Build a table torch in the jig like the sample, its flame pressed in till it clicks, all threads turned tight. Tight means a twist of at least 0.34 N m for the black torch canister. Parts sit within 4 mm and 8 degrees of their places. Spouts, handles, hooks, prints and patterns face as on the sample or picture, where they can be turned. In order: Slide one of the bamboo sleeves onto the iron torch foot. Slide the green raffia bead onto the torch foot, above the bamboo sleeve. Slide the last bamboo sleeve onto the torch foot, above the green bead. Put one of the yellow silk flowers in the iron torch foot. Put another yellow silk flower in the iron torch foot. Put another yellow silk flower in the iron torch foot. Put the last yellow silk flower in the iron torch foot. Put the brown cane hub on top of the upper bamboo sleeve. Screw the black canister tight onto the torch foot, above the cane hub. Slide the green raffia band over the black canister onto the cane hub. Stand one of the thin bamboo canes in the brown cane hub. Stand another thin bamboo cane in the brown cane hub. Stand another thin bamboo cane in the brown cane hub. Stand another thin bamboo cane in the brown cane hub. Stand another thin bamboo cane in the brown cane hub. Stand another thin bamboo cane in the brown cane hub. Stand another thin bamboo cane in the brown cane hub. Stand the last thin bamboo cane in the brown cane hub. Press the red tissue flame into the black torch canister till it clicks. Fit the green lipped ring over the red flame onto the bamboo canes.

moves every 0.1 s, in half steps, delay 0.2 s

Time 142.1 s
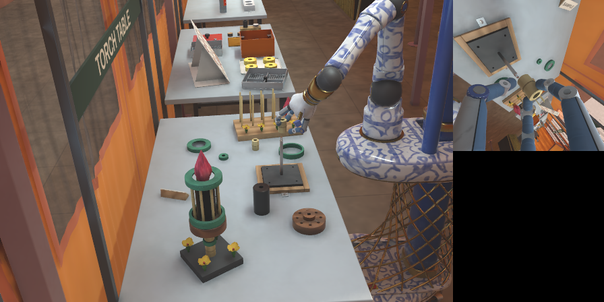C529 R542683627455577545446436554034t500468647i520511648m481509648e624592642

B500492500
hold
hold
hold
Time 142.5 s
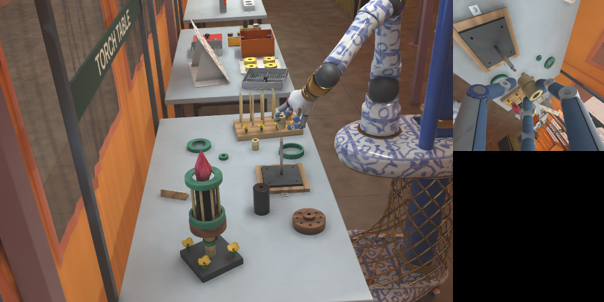C529 R542683632455577545446436554034t500468647i520511648m481509648e624592648

R502506501
R501514503
R502526504
R502532504
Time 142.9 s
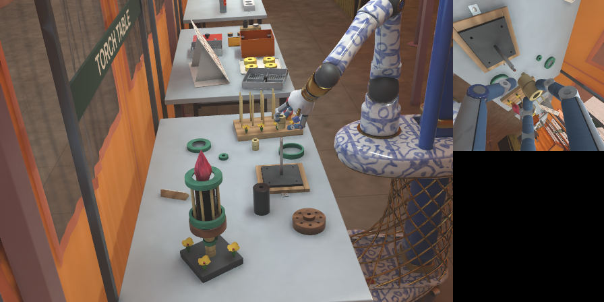C529 R542683633455577545446436554034t500468647i520511648m481509648e624592648

R503528502
R503520502500502500500
hold
hold
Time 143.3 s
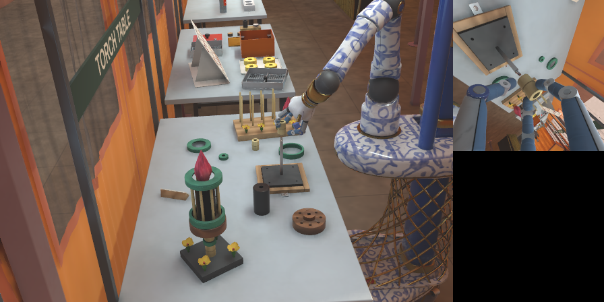C529 R542689633455577546446436554034t500468647i520511648m481509648e623593645

R500500500
hold
hold
R501506503
R501514503
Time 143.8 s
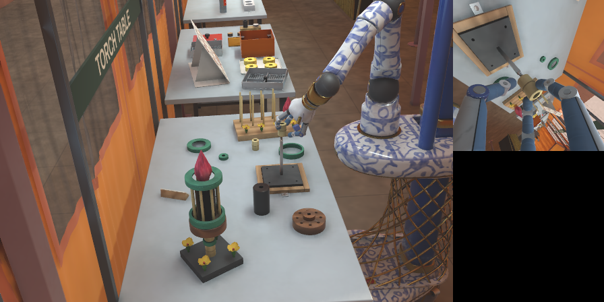C529 R543690633455577546446436554034t500468647i520511648m481509648e623593644

R499520502
R500524500
R500526500
R500526500
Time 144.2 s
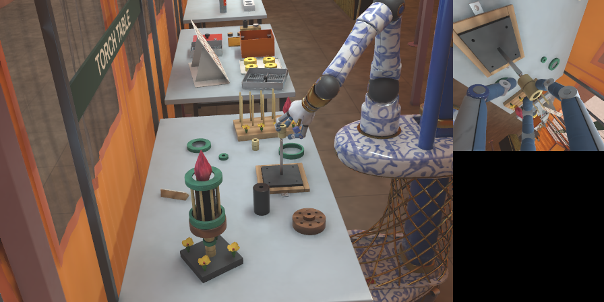C529 R543693634455577546446436555034t500468647i520511648m481509648e623594643

R500532500
R500542500
R500558500
R500568500
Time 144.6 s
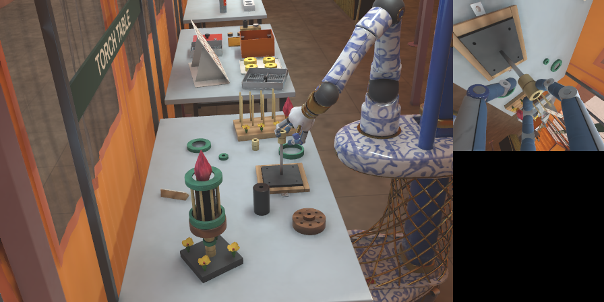C529 R543699634455576546446436554034t500468647i520511648m481509648e621596638

R500574500
R501576498
R501576498
R501570498498498499500
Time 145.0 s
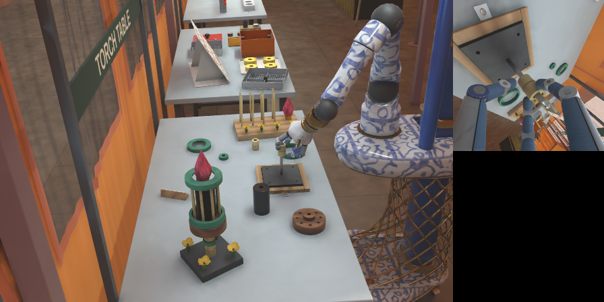C529 R542712634455576547447435554034t500468647i521511649m481509648e618602627

R502556501
R502542501
R500528500
R500520500
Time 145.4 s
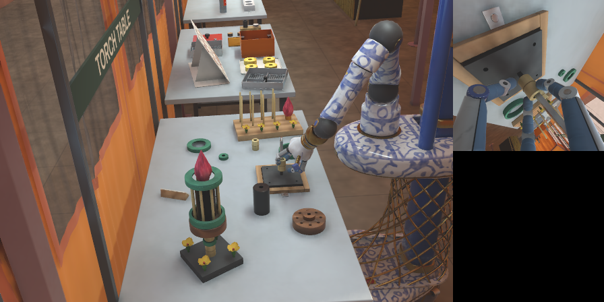C529 R542727634455576546446435554034t500468647i521511649m481509648e615611616

R500510500
hold
hold
R500500500i496499499m504499499
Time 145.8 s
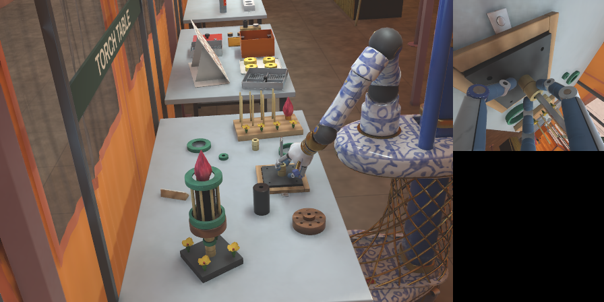C529 R542731634455576546446435554035t500468647i520511649m481510648e614614612

R500498500i499499500m501500500
Ri501500500m499500500
R500498500t500498500i501501500m499501500
R500496500t500497500i502501500m498501500
R500494500t500497500i502502500m498501500
R500488500t500495500i505503499m495503499
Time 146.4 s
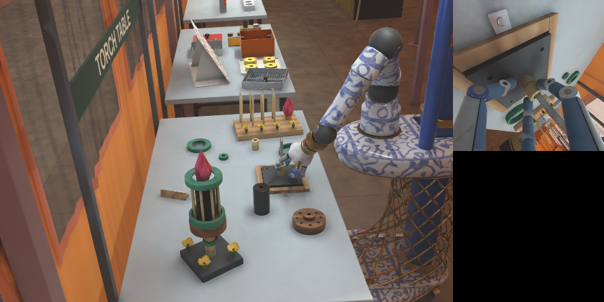C529 R542731634455577546446436554037t500468647i522512649m480511649e614614613

R499476502t500490499i512507498m487508498
R501454503t500486499i514509498m484510498
R501432503t500484500i515509499m483510499
R500412500t500490500
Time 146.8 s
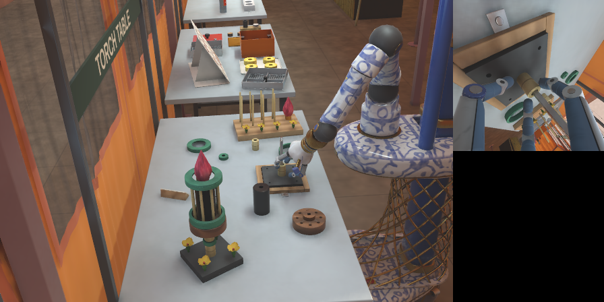C529 R542729634455577546446436554049t500461647i527515648m475514648e615612615

R500398500t500497501m494504500
R498388503t500502500
R496388507t500504500
R484400514498502499500t500504500
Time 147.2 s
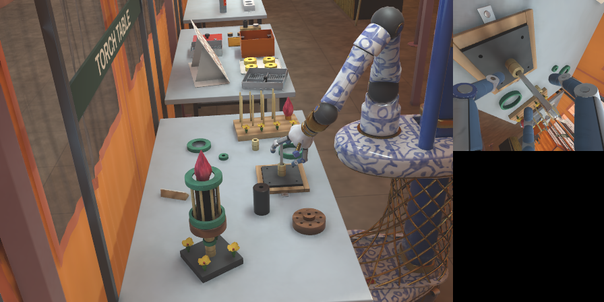C529 R543711634455577545446436555082t500447647i541523647m459523647e619601629

R474416524496502495500
R460440534492502490500
R452466543489500488500
R443496550487500487500
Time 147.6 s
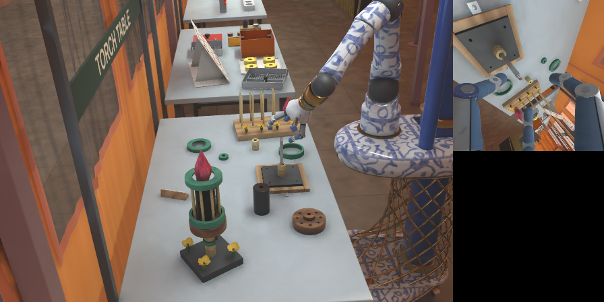C529 R540691636457579544445439556080t500452647i541524647m458524647e622593646

R438522554485500486500
R435544556486500484500
R432558557483500485500
R431566558482500484500
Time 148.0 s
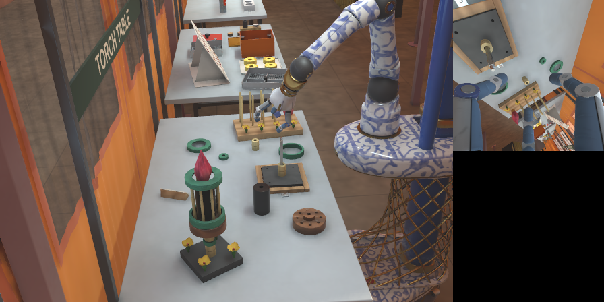C529 R529689645465587536439450562080t500452647i541524647m458524647e616593648

R432568559482500484500
R434570558483498485500
R434570558483498485500
R432568559482500484500
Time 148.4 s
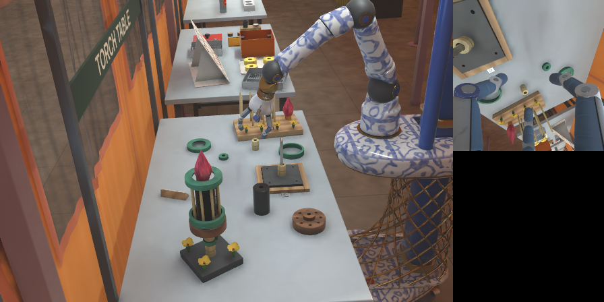C529 R515702657476594525435465567080t500452647i541524647m458524647e599600646

R432568559482500484500
R432570557482500484500
R436568554482500487500
R443560550484498488500
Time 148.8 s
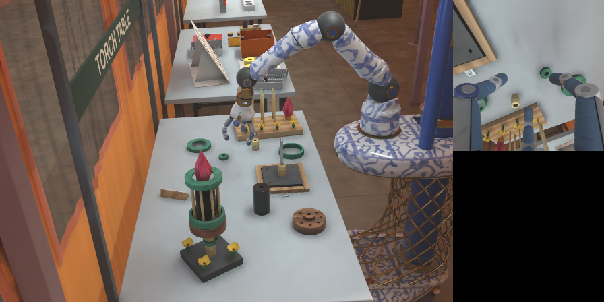C529 R501717669488598513431482570080t500452647i541524647m458524647e577612654

R453548541487498490500
R467534527493500493500
R482520514495500497500
R491508506
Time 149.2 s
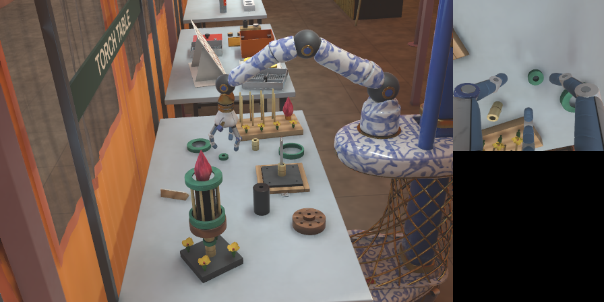C529 R489730679498600502430497571080t500452647i541524647m458524647e562629665

R498502503
hold
R501500498
Rt500503500i497499500m502499500
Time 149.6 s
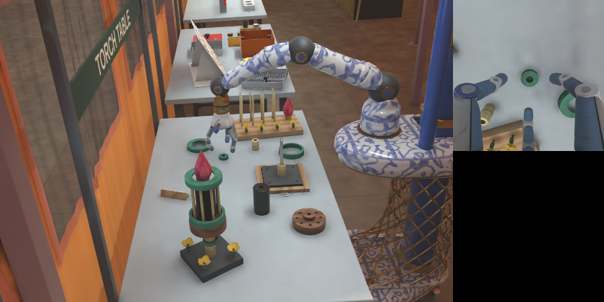C529 R486732681500600500430500571080t500452647i541524647m458524647e559634668

R498508499t500505500i496498500m504498500
R495518497t500505500i496497500
R493534496t500505500i495497500m504497500
R493542496t500505500i495497500m504497500
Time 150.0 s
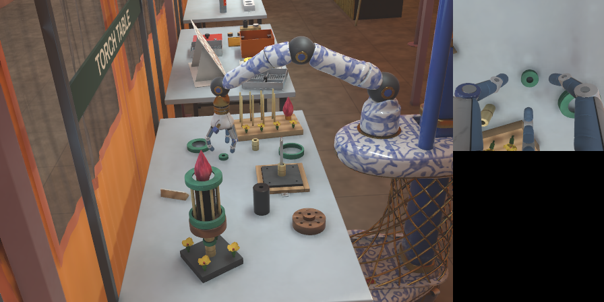C529 R486733681499600500430500571076t500455647i540523647m460523647e559634668

R497536498t500505500i495497500m504497500
R500524500t500506500i495497500m505498500
R500512500t500506500i495497500m505498500
R500504500t500506500i495497500m505498500
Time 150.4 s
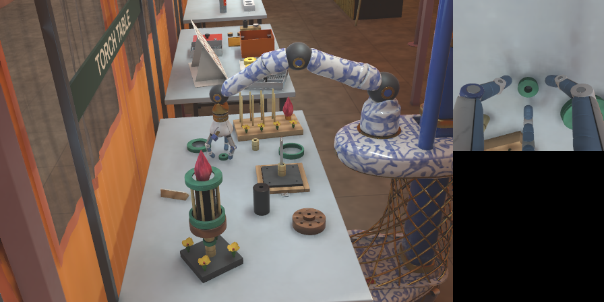C529 R485741680500600500430500571064t500461647i534520647m464520647e556639668

Rt500506500i495497500m505497500
Rt500506500i495497500m505497500
Rt500506500i495497500m505497500
Rt500506500i495497500m505497500
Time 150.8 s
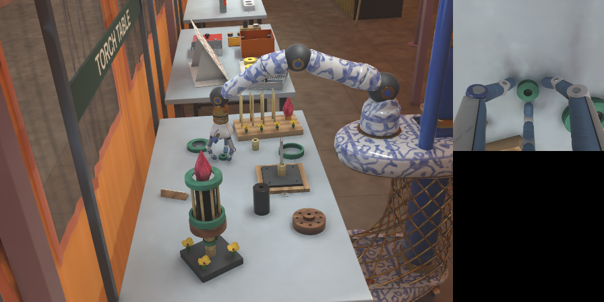C529 R485742680500600500430500571050t500468647i529516647m470518647e556640668

Rt500506500i495497500m505497500
Rt500506500i495497500m505497500
Rt500506500i494497500m505497500
Rt500503498i495497498m504497498
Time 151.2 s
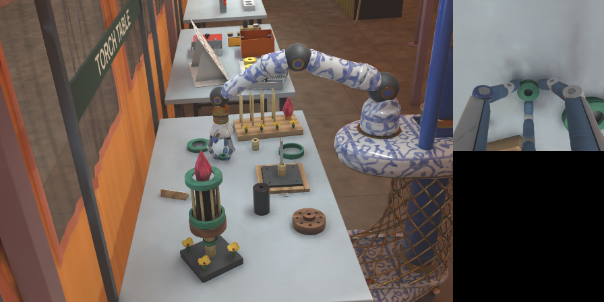C529 R485742680500600500430500571036t500476647i523513647m476514647e556640668

Rt500507496i490494495m509494495
Rt500511495i486491492m515491493
Rt500512495
hold
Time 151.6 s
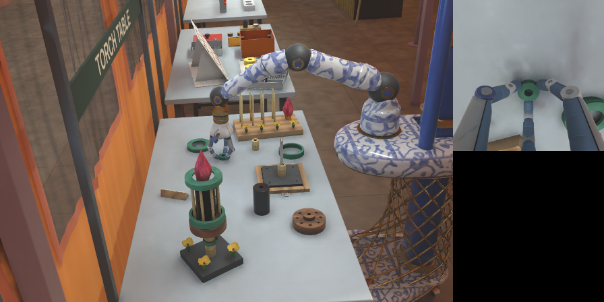C529 R485742680500600500430500571033t500477647i521512647m477513647e556640668

R500494500m514493494
R500486500
R502472501
R502462501
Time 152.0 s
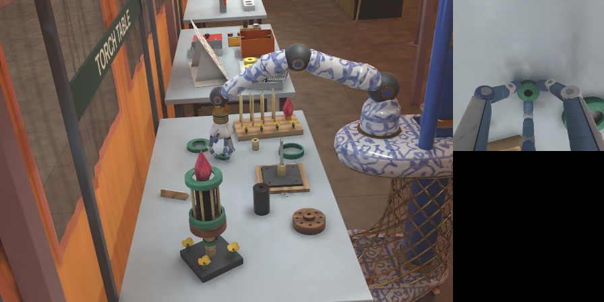C529 R485742680500600500430500571032t500478646i520512646m477513646e556640668

R500452500
R500450500
R500460500
R500474500
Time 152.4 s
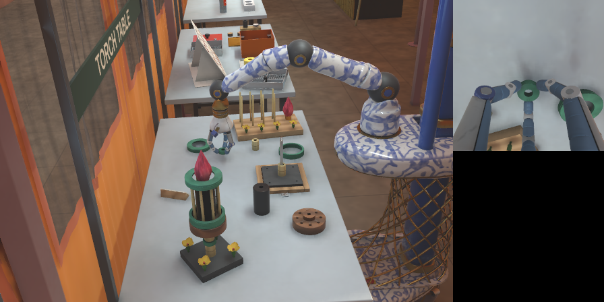C529 R485734680499600500430499571032t500478646i520512646m477513646e558636668

R500488500
hold
hold
hold
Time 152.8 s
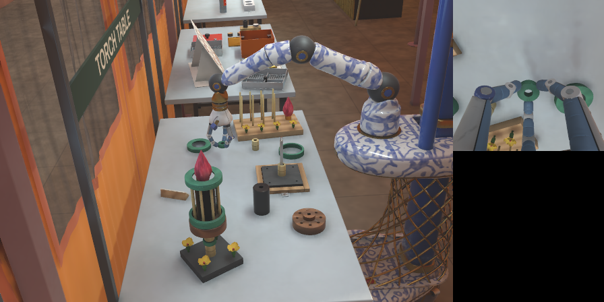C529 R485728680499600500430499571032t500478646i520512646m477513646e559633668

R509494494
R517486487
R532474475
R545466462
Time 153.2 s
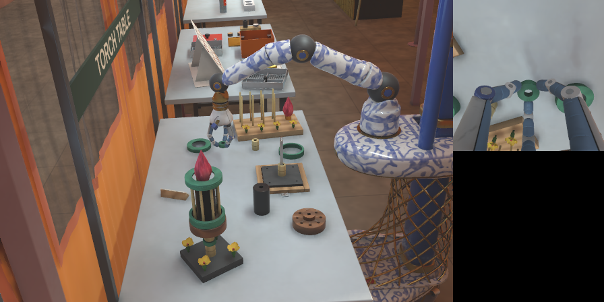C529 R486728679499600500430500571032t500478646i520512646m477513646e560632668

R559454450
R571446443
R575442440499500497500
R577442440
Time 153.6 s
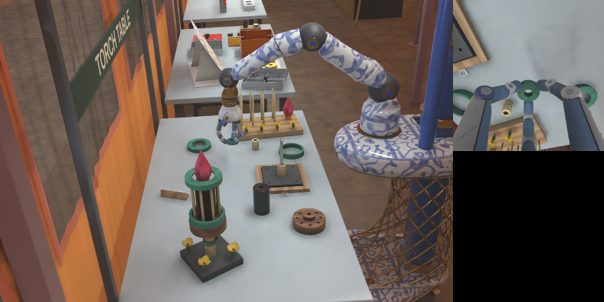C529 R496720671499600500430499571032t500478646i520512646m477513646e567621663

R576442439
R577440437
R576440439
R576442439
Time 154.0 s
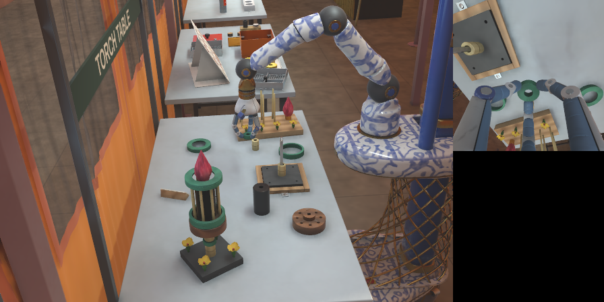C529 R512708658499600500430499571032t500478646i520512646m477513646e582607658

R576444439
R575452440
R568470443
R558488452
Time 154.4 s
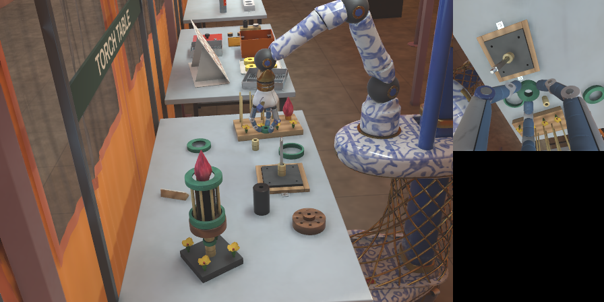C529 R528696646499600500430500571032t500478646i520512646m477513646e599597657

R541500464
R525504478
R511504490
hold
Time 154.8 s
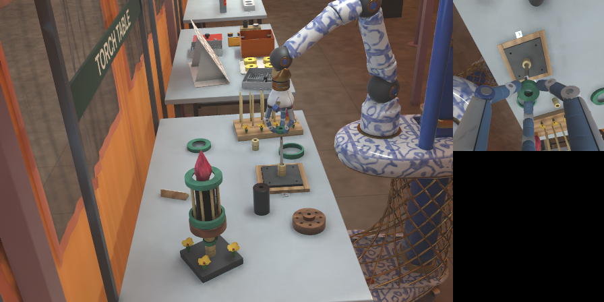C529 R539694637500600500430500571032t500478646i520512646m477513646e609593657

R500500500
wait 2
R496504495
R494510491500502500500
R494518491
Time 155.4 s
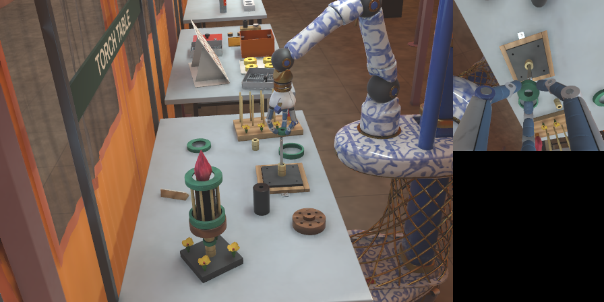C529 R540694636501600500430500571032t500478646i520512646m477513646e609593657

R497522493
R499524497
R500524500
R500528500499500502500
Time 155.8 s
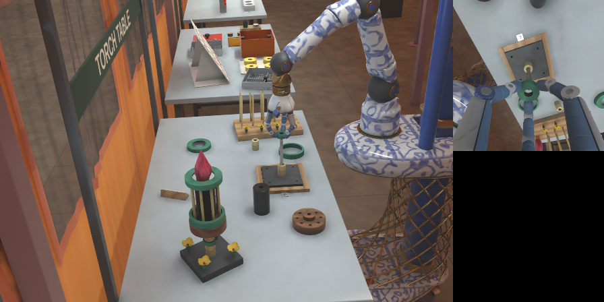C529 R539697634501600500430500572032t500478646i520512646m477513646e607594655

R500532500
R500544500
R499560497
R499566497
